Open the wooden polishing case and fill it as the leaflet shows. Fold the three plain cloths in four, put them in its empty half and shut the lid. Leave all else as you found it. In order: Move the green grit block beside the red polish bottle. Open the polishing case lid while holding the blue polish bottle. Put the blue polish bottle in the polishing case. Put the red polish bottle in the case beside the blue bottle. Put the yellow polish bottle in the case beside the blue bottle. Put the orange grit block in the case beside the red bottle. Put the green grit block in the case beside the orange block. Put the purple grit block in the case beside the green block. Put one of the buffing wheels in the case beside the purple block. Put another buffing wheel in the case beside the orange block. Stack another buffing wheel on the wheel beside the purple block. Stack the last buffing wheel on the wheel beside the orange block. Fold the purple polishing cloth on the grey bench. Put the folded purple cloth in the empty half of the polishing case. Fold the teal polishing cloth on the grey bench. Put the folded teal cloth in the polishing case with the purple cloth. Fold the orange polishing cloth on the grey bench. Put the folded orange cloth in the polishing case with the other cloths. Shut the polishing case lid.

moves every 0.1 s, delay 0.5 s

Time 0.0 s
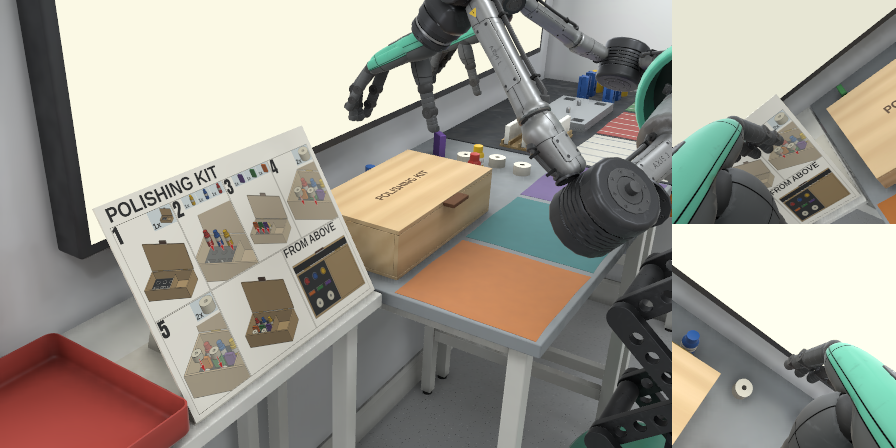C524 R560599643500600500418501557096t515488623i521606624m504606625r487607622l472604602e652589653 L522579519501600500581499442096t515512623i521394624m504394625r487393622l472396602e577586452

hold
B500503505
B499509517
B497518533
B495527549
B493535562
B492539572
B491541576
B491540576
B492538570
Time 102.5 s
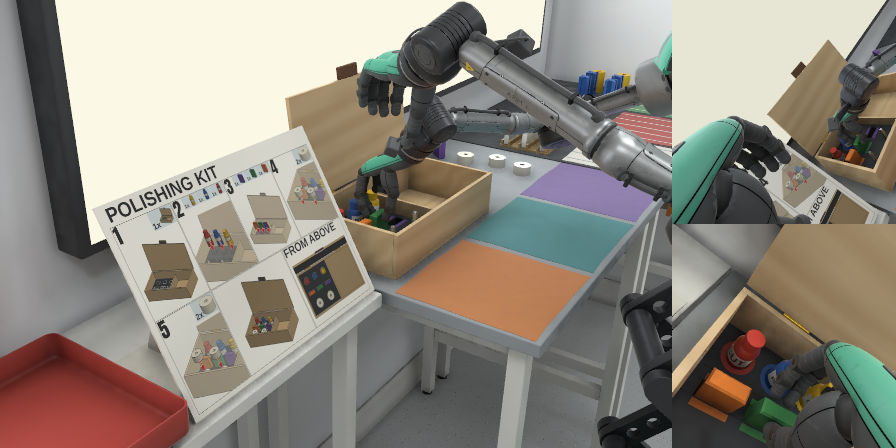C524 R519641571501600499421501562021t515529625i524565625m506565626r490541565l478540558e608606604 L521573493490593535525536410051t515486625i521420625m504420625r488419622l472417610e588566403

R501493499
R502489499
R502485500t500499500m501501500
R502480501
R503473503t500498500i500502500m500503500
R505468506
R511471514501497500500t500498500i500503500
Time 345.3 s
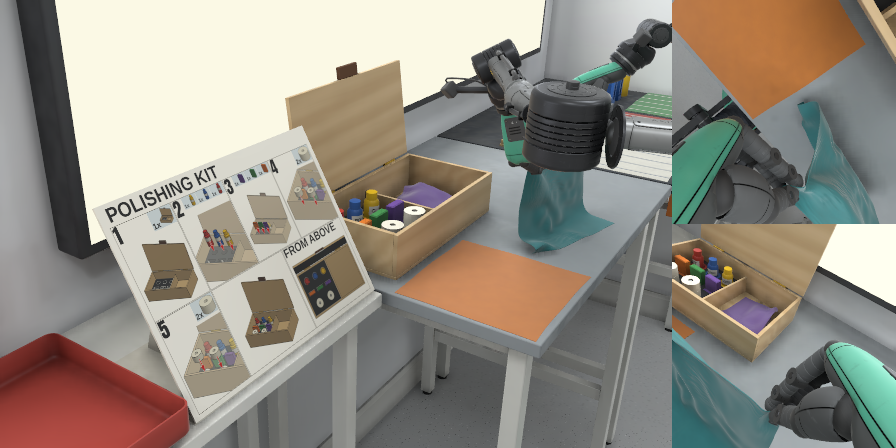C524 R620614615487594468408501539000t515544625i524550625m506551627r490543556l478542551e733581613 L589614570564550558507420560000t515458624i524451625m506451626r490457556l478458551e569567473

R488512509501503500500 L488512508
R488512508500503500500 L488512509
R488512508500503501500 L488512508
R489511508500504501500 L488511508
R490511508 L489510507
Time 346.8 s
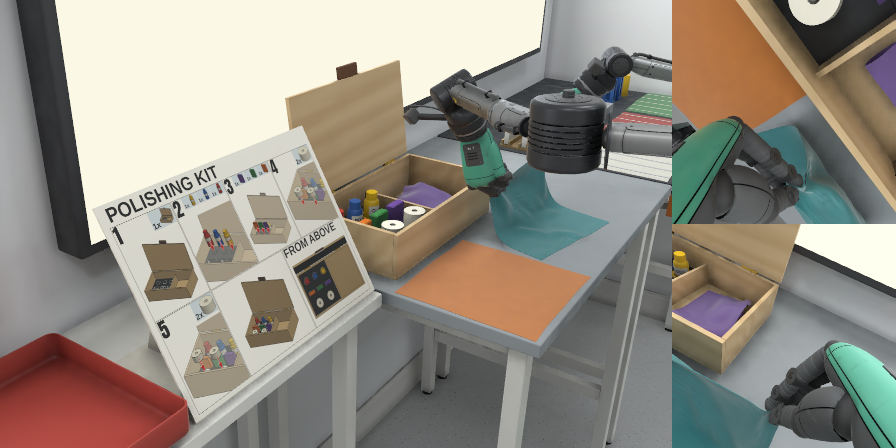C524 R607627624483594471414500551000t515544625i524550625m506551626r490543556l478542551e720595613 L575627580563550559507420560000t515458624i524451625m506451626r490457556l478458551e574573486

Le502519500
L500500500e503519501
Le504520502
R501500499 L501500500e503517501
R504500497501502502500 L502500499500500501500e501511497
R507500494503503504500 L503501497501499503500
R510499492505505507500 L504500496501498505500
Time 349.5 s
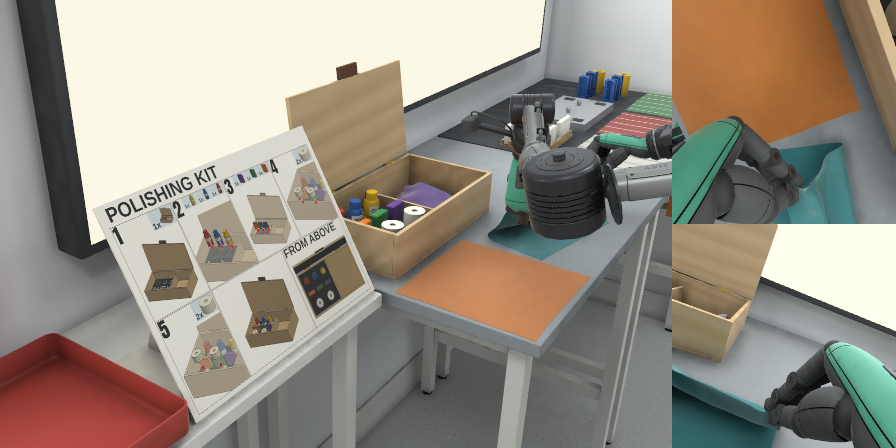C524 R627639606446584506437456564000t516543625i524549625m506550626r490543556l478542551e742574609 L587638569528569567521428566000t514458624i524451625m506451626r490457556l478458551e572593470

R509513491504501503500 L508510492497496503500e522524502
R508511492503501502500 L507509493497496502500e518518501
R507511493 L507509493498496501500e515515500
R507511494501500501500 L506509494498497501500e513513499
R506510494501500501500 L505508494498497501500e512511499
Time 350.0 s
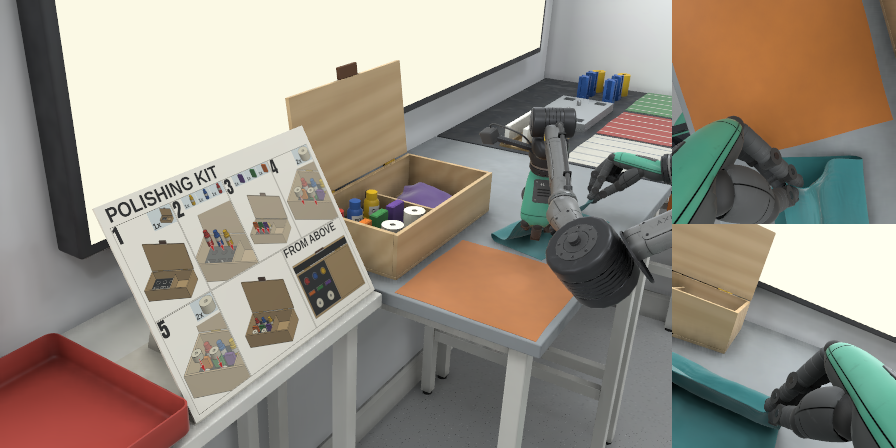C524 R631646601441580513442447562000t515543625i524549625m506550626r490543556l478542551e743580607 L590644564519573565518432571000t514458624i524451625m506451626r490457556l478458551e586616471

R505507495501500501500 L505505496e510508499
R503505496 L504503497e507506499
hold
L500501499
hold
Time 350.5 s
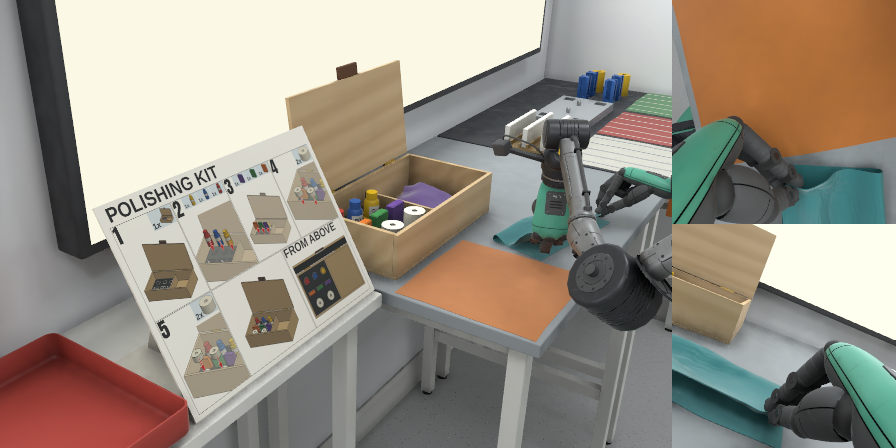C524 R635652597439577516444443560000t515543625i524549625m506550626r490543556l478542551e744585605 L594649560513576563515435575000t514458624i524451625m506451625r490457556l478458551e594624471

hold
R501500500
R503500499
R504500497 L499500500
R504500496
R505500496
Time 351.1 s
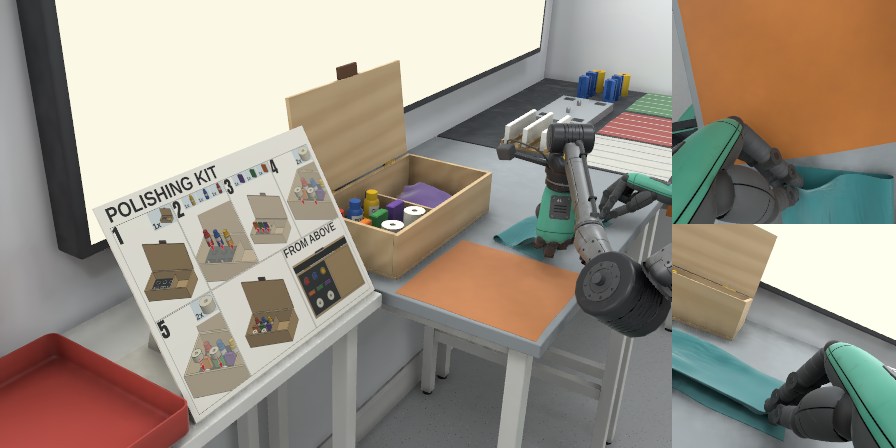C524 R635653597439577517444443560000t515543625i524549625m506550626r490543556l478542551e745587605 L594650560513576563515435575000t514458624i524451625m506451625r490457556l478458551e595625471

R505500496 L499499501
R504500496
R503500497
hold
hold
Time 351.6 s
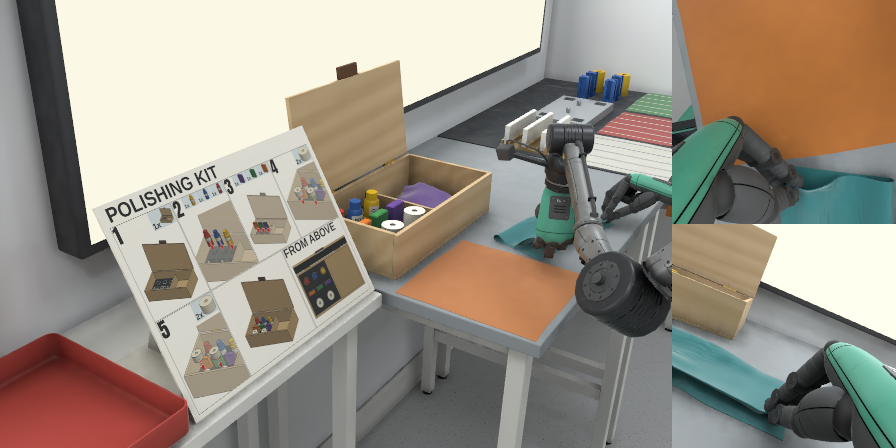C524 R637653595439577516444443560000t515543625i524549625m506550626r490543556l478542551e745586605 L594650560513576563515435575000t514458624i524451625m506451625r490457556l478458551e595625471

hold
Rt500511496i498495498m499494497l500500501 Lt501491497i499504498m500503498l500500501
Rt500505498i499499499m500499498r500499502l501498502 Lt501496499i499500500m500499499r500500503
Rt500498499i500505500m500504499r500498507l501498505 Lt501502500i500494501m501495500r500504506l501502505
Rt500495499i500505500m500506499r500498509l501498508 Lt501503500i499495500m500494500r500504507l501502508
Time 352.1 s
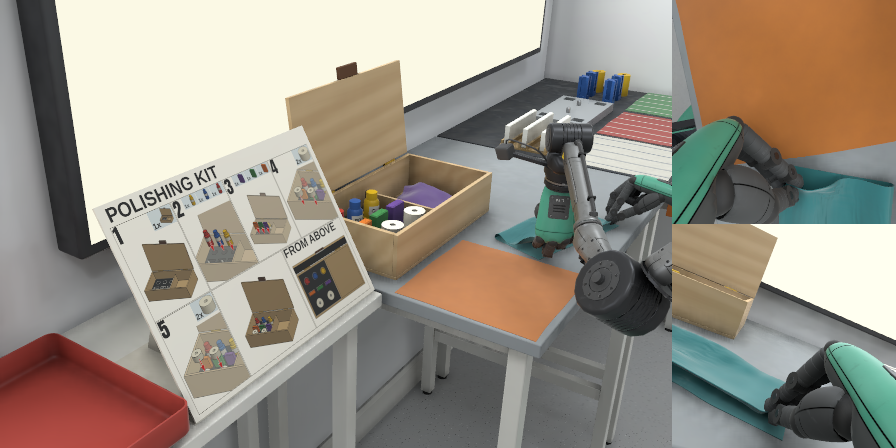C524 R638653594439577516444443560000t515543625i524549625m506550626r490543556l478542551e745585605 L594650560513576563515435575000t514459624i524451625m506451625r490457556l478458551e595625471

Rt500495499i499507500m500505500 Lt501504500i500492500m500494500r500502507
R500499500i500509499m500504500r500500504 Li501491499l500501504
Ri500509499m500501500 Li501493499m500499500r500500502
Rt501500500i501503500 Li501498500r500500501
Rt500498500i500501500m500502500 Lt500502500i500499500m500498500
R500499500i500499500 L500499500
R500498500t500496500i500503500m500504500 Lt500505500i500496500m500495500
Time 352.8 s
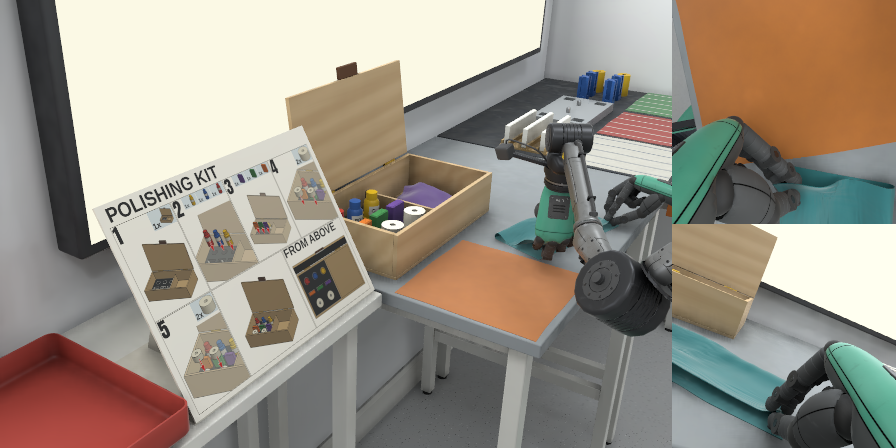C524 R638653594439577517444443560002t515538624i523553625m506556625r490541565l479539559e745585605 L594650560512576563515436575003t515463624i523445626m506444625r490460565l479461559e595625471

R500497500
R501497499t500495500i500505500m500505500 L499498499t500505500i500495500m500495500
R501497498i500504500 L498498498t500504500m500496500
R502497497t500495500i500505500m500505500 L497497496t500504500i500496500m500496500
R503496497t500496500i500504500m500504500 L496497495t500504500i500496500m500496500
R504495496t500495500i500505500m500505500 L495495495t500504500i500496500m500496500
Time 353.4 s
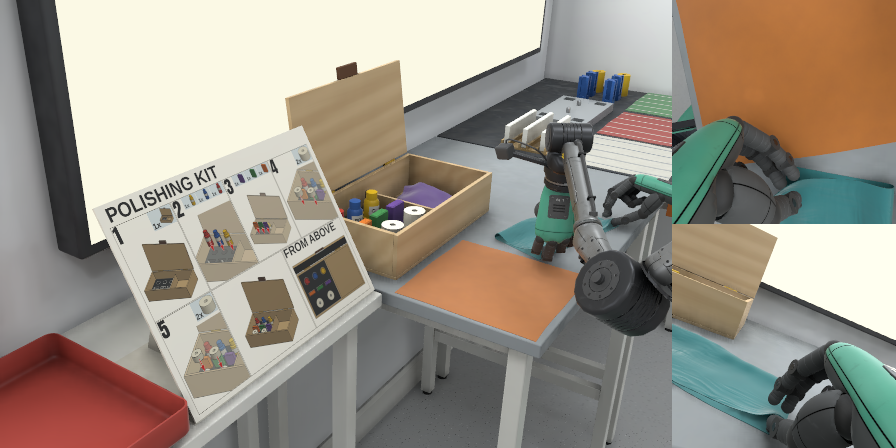C524 R638652594439577516444443560010t515535624i524559625m506559625r490541566l479539559e745584605 L594650560512576563515436575011t515466624i524440625m506440625r490460566l478461559e595625471

R504494496t500495500i500504500m500504500 L495495495t500504500i500496500m500496500
R503493498500501499500t500495500i500504500m500504500 L495493496499503500500t500504500i500496500m500496500
R502492501499501497500t500496500i500504500m500504500 L496491497497506501500t500504500i500496500m500496500
R501493503499501496500t500495500i500504500m500504500 L496488498496508501500t500504500i500496500m500496500e486487504
Ri500504500m500504500 L497487499496509501500t500504500i500496500m500496500e481481503
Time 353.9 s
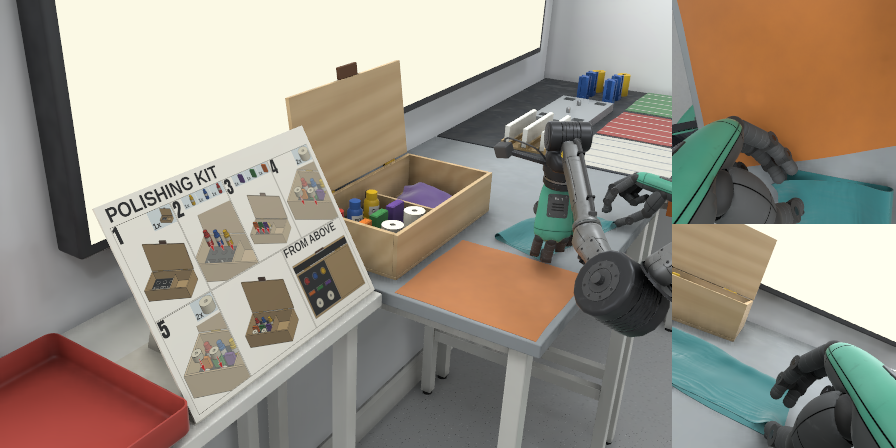C524 R639651593439577517444443560023t515528624i524566625m506566625r490541566l479539559e745582606 L592649559512576563515435575023t515472624i524434625m506434625r490460566l478461559e594625470

L497490499497507501500e483482501
L499494499498504500500
hold
hold
hold
